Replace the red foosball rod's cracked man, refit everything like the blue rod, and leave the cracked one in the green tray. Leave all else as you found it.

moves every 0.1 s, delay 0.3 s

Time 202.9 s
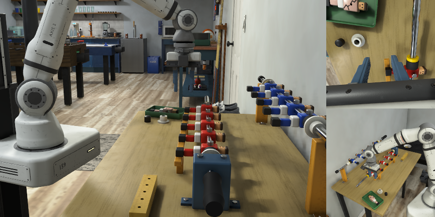C513 R515555543501600503599500488041e432455526

R482510507520500498500
R485512507520500498500
R487514506520500498500
R490516506519500498500
R492518506519499498500
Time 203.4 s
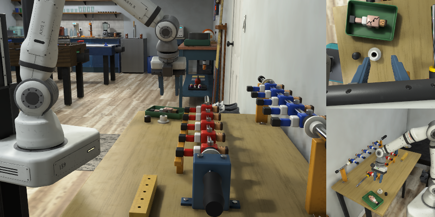C513 R505559548505593537599500487041e424453521

R495520505519499498500
R497520504518500498500
R499517502514501498500
R500510501509500498500
R501504500503500499500
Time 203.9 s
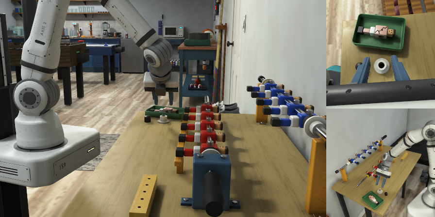C513 R501568550508576565599500487041e433455518

R500500501
hold
hold
hold
R499508500
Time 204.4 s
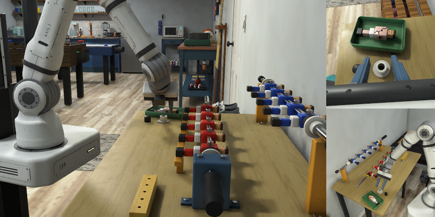C513 R501571551509571570599500487041e437457516

R500517500
R500522499
R501520499
R500512500
R500504500
hold
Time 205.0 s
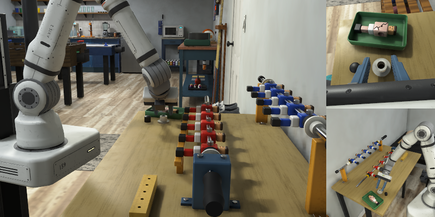C513 R500577551509571570599500487041e443459516

hold
hold
R500500500500500500460
hold
hold
hold
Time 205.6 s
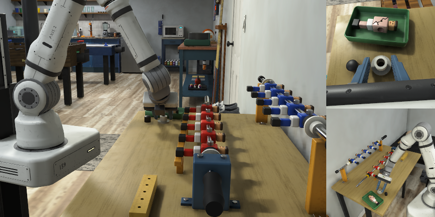C513 R500579551509571570599500487041e444460515

hold
hold
R500495500498500500500
R500486499495500501500
R501480501489500502500
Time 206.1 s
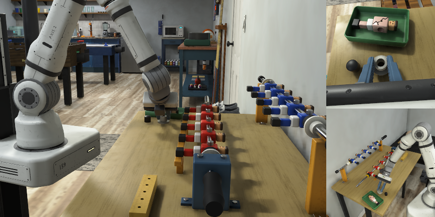C513 R500579551509571570599500487024e444460515

R503479504484499502500
R507484508480499503500
R511489512479500503500
R515494515479501502500
R518497518480501502500
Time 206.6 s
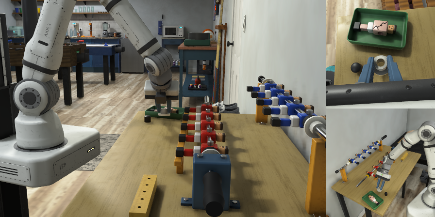C513 R503571552506586551599500488024e433456520

R519499520480500502500
R520499521479500502500
R520499520479501502500
R520498520479501502500
R520499519479501502500
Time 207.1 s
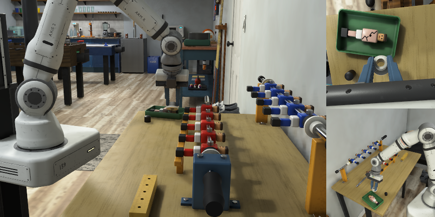C513 R511569561502598521599500488024e437457529

R519498520479500502500
R519498520479500502500
R519497520479500502500
R520497520479500502500
R520496520479500502500
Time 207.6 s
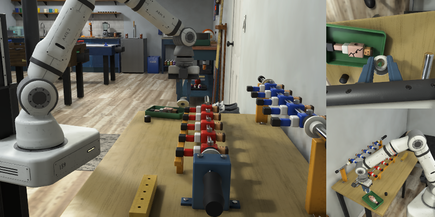C513 R522568570498599484599500488024e450466543

R521497517479500503500
R522497513479500503500
R524498507480500502500
R526499501480500502500
R523500494483500502500
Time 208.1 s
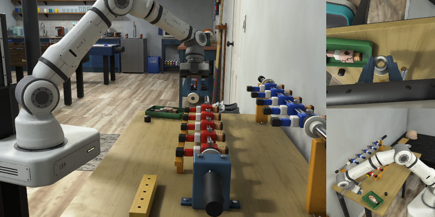C513 R534566580493585447599500487024e464483561

R517501487488500501500
R508500486494500500500
R503499492
hold
R500500500
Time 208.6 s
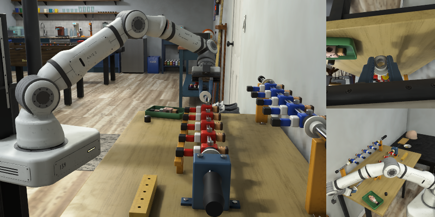C513 R542566576491571430599499487024e473498567

R499500500500500501500
R500500500
hold
R500500499
R499500497
R499500494
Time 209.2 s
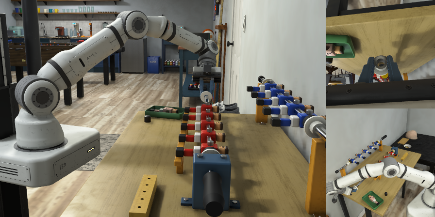C513 R543566576491571430599500487024e474498567

R499499490
R499499487
R498499484
R498500480
R498500477
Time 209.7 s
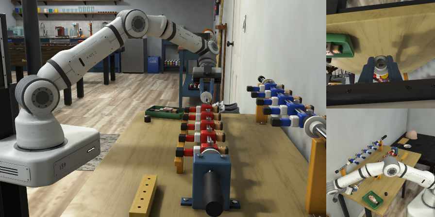C513 R542566573491571430599500487024e473496565

R497500474
R496500466499500500500
R496500459
R496500456
R496500458
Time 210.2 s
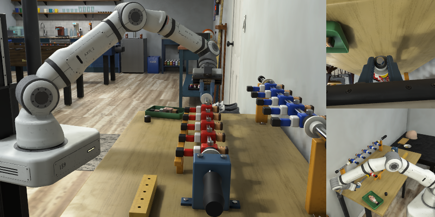C513 R541566562491571430599500487024e471489559

R497500466
R497500474
R498499483
R499499489
R500500494
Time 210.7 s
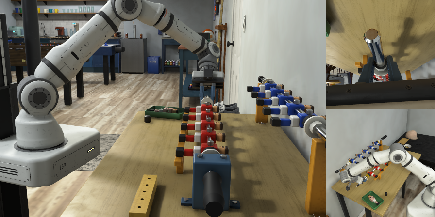C513 R539566542491571430599500487024e469481549

hold
hold
R500499499500500499515
R500498500
R500497500
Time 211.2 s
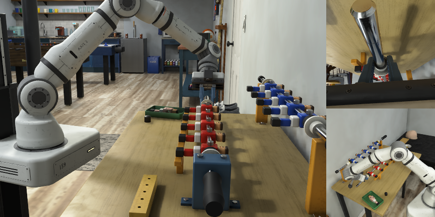C513 R538566539491571430599500487024e468480548

R500495500500500500500
R499489502505500500500
R497483502510500499500
R493478503516500498500
R488478504518499498500
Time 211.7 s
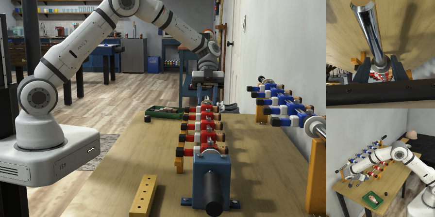C513 R538564539491572432599500487039e467479547

R483481505520500498500
R478486505520500498500
R474492506520500498500
R469496506520500498500
R465498507520500498500
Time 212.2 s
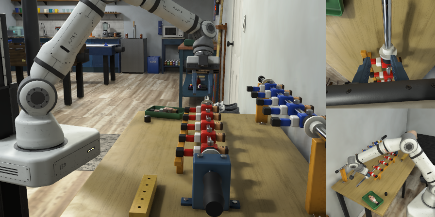C513 R530554541495591460599500487039e453466538

R463499507520500498500
R463500507520500498500
R463500507520500498500
R464500507520500498500
R464501507520500498500
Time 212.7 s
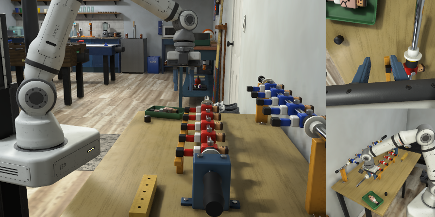C513 R514554545499599490599500488039e434456528

R467503507520500499500
R470506507520500499500
R474509506520500498500
R477512506520500498500
R481515505520500498500
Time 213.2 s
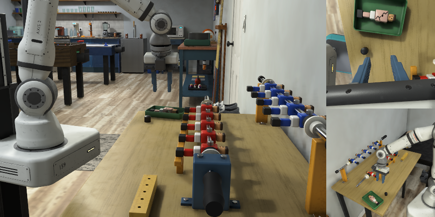C513 R497555548503597524599500487039e416452522

R485519505520500498500
R489522505520500498500
R492524505519500498500
R497524503516500497500
R499520502513500497500
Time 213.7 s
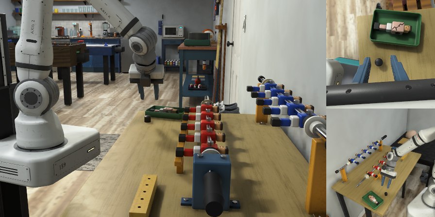C513 R487565552507581558599501487039e415452520

R500512501508500498500
hold
hold
hold
hold
